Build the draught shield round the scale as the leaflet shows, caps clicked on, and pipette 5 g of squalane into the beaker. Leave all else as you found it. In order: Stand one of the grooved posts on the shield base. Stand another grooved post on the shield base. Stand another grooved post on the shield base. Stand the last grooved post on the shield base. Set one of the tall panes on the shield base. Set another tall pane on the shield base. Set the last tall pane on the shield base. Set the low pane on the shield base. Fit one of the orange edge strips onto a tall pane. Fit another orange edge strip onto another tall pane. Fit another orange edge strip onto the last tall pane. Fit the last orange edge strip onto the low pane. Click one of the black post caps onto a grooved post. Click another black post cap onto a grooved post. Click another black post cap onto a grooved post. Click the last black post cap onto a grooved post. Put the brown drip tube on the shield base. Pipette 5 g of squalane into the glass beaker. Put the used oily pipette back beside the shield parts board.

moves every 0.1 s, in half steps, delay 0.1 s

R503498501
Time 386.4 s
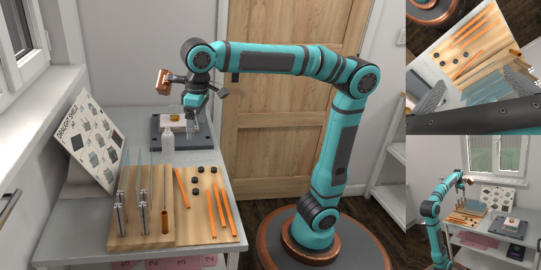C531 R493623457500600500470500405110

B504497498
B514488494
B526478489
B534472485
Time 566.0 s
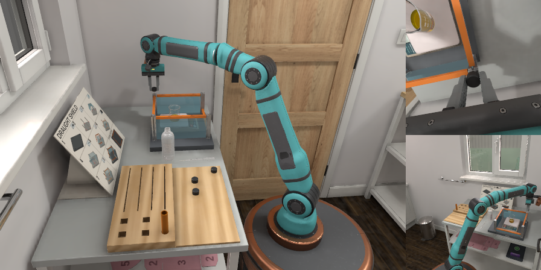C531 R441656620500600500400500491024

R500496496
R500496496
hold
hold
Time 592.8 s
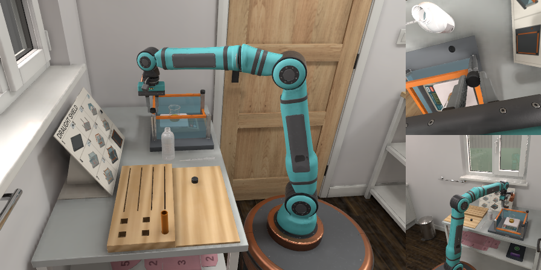C531 R446656558500600500400500491024

hold
R502502500
R502506498
R502510498
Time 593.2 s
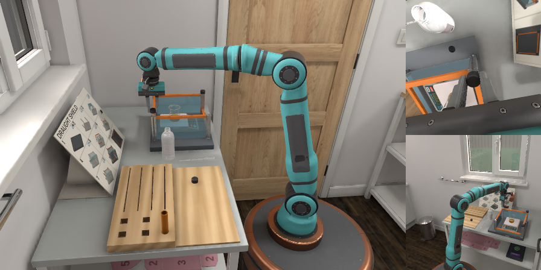C531 R446657558500600500400500491024

R502510498
R502510500
R502510500
R502510500
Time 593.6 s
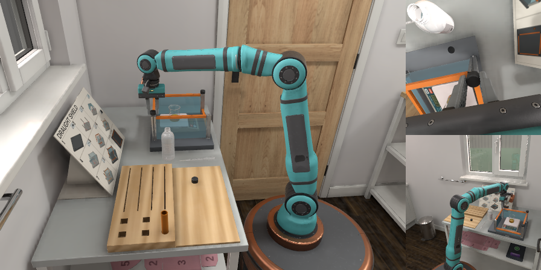C531 R446659558500600500400500491024

R502510500
R502512500
R502512500
R502514500
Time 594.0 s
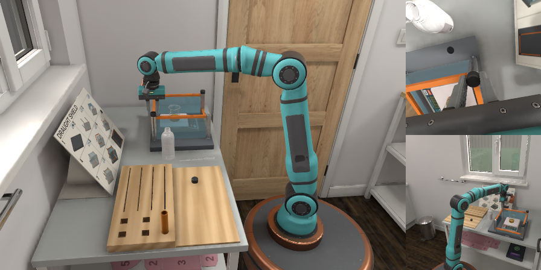C531 R446661558500600500400500491024

R500518500
R500520500
R500498500500500500500
hold
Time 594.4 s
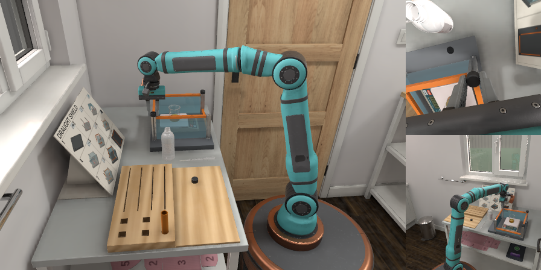C531 R446661558500600500400500491024

hold
hold
hold
hold
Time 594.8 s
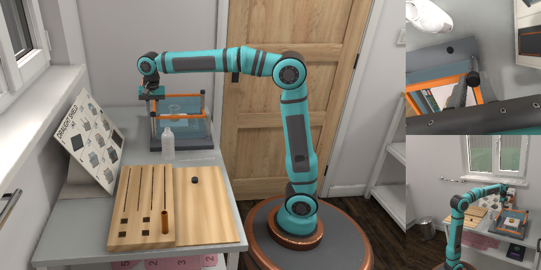C531 R446661558500600500400500491024

R502496500500500500512
hold
hold
R502498498
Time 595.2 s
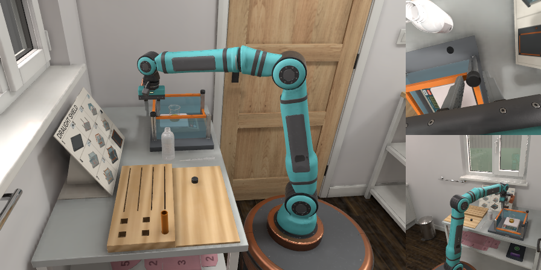C531 R446661558500600500400500491036

hold
hold
hold
R502484500
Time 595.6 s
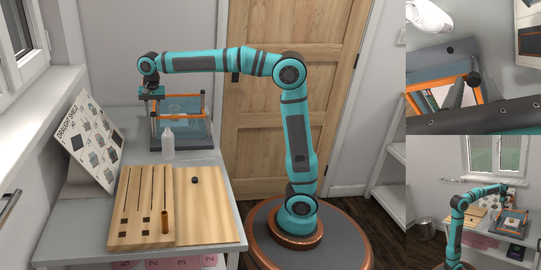C531 R446661557500600500400500491036

R504470498
R514458483
R525454464
R542466437
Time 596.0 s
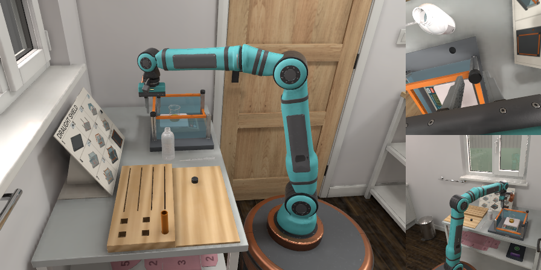C531 R447656556500600500400500491036

R556486417
R565504403
R565510399
R565510399498500500500
